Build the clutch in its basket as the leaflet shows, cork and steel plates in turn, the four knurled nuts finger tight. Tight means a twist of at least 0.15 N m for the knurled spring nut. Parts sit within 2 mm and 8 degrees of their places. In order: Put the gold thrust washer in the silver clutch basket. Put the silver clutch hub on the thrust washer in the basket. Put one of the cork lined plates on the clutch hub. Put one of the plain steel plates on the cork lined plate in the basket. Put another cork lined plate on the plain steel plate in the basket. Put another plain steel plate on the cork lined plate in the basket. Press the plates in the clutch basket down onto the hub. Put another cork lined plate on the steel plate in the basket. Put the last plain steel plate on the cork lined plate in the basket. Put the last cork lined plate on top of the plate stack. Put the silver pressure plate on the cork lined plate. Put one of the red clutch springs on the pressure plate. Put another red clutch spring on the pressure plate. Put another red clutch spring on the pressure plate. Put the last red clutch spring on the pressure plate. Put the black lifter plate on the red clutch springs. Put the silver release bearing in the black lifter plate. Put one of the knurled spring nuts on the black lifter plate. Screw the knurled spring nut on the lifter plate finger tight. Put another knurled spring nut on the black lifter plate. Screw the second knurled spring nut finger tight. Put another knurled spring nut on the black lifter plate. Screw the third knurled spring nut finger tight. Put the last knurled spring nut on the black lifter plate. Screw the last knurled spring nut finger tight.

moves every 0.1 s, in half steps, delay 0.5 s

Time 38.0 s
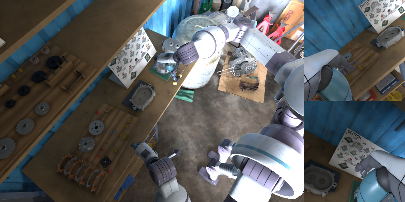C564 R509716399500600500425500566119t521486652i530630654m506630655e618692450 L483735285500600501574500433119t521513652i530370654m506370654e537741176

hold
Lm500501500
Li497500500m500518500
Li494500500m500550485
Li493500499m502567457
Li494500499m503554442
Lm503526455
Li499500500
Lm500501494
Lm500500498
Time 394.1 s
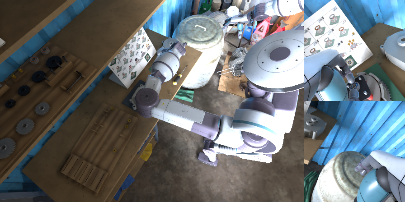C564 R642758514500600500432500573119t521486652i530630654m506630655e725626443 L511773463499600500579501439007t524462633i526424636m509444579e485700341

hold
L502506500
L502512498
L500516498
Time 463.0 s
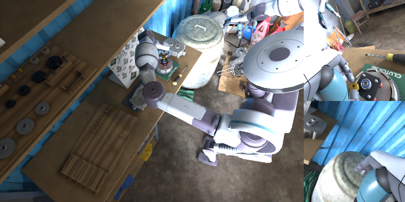C564 R642757514500600500432500573119t521486652i530630654m506630655e725626443 L510771471499600499406499465010t524463633i526420635m509446592e493709356

Lt500503500
hold
L500500500500492500500i500499500
L500496500500472500500
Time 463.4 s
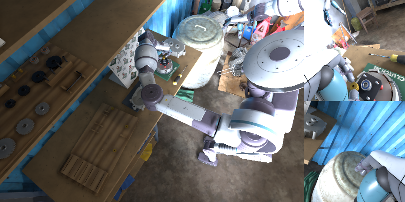C564 R642758514500600500432500573119t521486652i530630654m506630655e725626443 L511772471500600500408500461010t524463633i526420635m509446592e492710354

L498494500500450500500e473482450
L498496498500432500500e466462435
L499498496502420500500e465438433
L499498496502424500500
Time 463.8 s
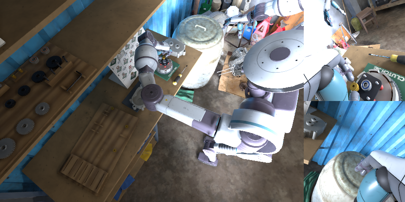C564 R642758514500600500432500573119t521486652i530630654m506630655e725626443 L511772471500600501408500461015t524467633i526417635m509446592e492710354

L500498498504434499500e483426460
L500502498504440499500
L498500498502442500500
L500498498502444500500
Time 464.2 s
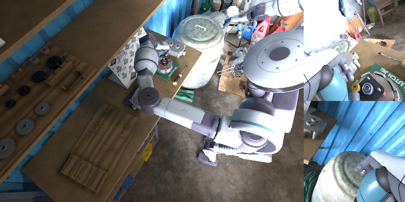C564 R642758514500600500432500573119t521486652i530630654m506630655e725626443 L511771471500600500420500440015t524467633i526417635m509446592e487706346

L502500498500448502500e506450501
L501500496500448502500e499494494
L499502496500448502500e492536491
L498500498500436502500e493566497
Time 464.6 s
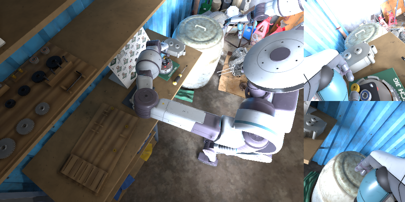C564 R642758514500600500432500573119t521486652i530630654m506630655e725626443 L510771470500600500465500406015t524467633i526417635m509446593e484691338

L498504498500422502500e498594509
L498500498500408502500
L504502497500398502500
L504496501499392504500e538512585
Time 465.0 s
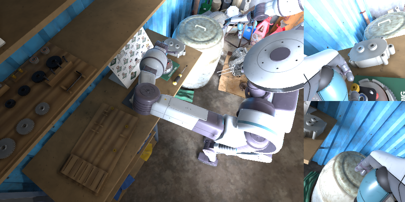C564 R642758514500600500432500573119t521486652i530630654m506630655e725626443 L511771470500600500503500400015t524467633i526417635m509446593e485681337

L506500501497390505500
L504500499497390505500e555516600
L504502499496390503500
L504502499496398503500e561528590
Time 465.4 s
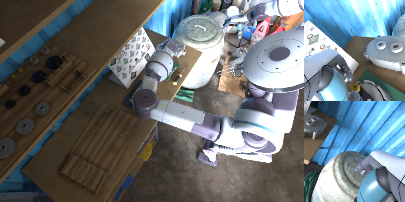C564 R642758514500600500432500573119t521486652i530630654m506630655e725626443 L510771469501600500546500411015t524467633i526417635m509446593e484696339

L504506499494418503500
L504506499494444503500e540504552
hold
L502500500498492500500
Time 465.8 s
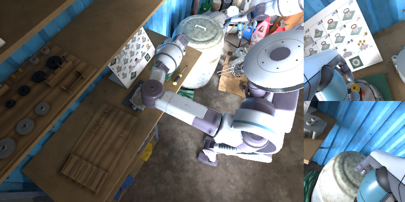C564 R642758514500600500432500573119t521486652i530630654m506630655e725626443 L511771469501600501597499477015t524467633i526417635m509446593e492700356

L500500498498498500500
hold
Lt500497500i500503500
Lt500495500i501505500
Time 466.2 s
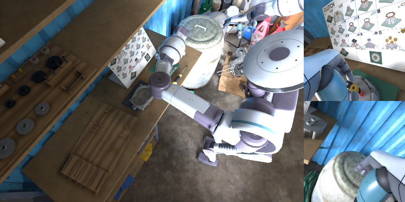C564 R642758514500600500432500573119t521486652i530630654m506630655e725626443 L511772469500600501594500535015t524467633i526417635m509446593e502705370

hold
L500500500i501505500
Lt500501500i500505500
Lt500504500i500505500
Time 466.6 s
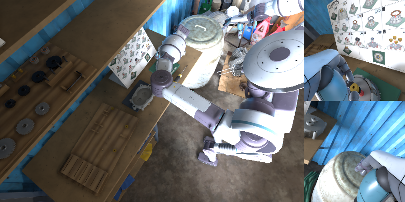C564 R642758514500600500432500573119t521486652i530630654m506630655e725626443 L511772469500600500592501539015t524467633i526417635m509446593e503704371

Li500505500
Lt500500499i500501500
Lt500494498i501504498m500500498
Lt501490497i502507496m500501496
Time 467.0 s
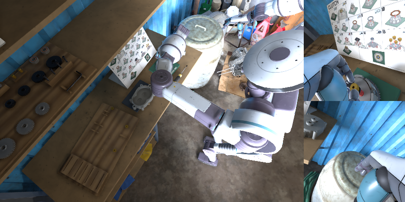C564 R642758514500600500432500573119t521486652i530630654m506630655e725626443 L511772469500600499592501539008t524462634i527422635m509446593e503704372

Lt501490496i502509495
Lt501494498i501506497m500500496
L500500500500510500500t501493498i501508497m500500496
L498500500500530500500i501507497m500500496
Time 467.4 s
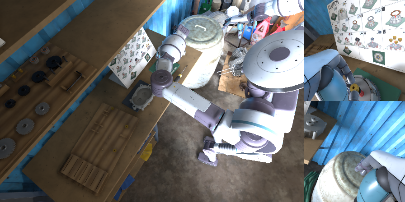C564 R642758514500600500432500573119t521486652i530630654m506630655e725626443 L511772469500600499592501539009t524465633i527427636m509446593e503704371

L498502500500558500500t500496499i501505498m500500496
L496502501500588500500m500500496e448498426
L496502499502608500500t500494498i501507497m500500496
L496502499502616498500t500493497i501508496m500500497e436488394
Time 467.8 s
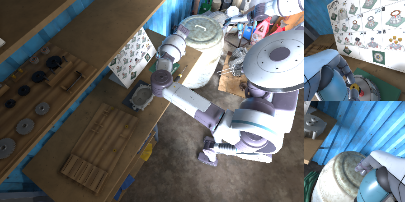C564 R642758514500600500432500573119t521486652i530630654m506630655e725626443 L511772469500600499592501539005t524462632i527427635m509446589e503704372

L496504499502616498500t500492497i501509495m500499497
L498504500502610498500e454490403
L498504500502602498500t500491497m500498499
L498504500502590498500i502510495m500499500e474496436
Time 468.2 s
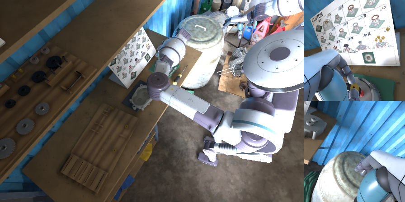C564 R642758514500600500432500573119t521486652i530630654m506630655e725626443 L511772469499600499600501501005t525462633i527427636m509446583e497702363

L498504500503580495500i502511494
L498504498503574495500t500491496
L498504498501568496500e494504479
Re500498502 L498504500502564498500
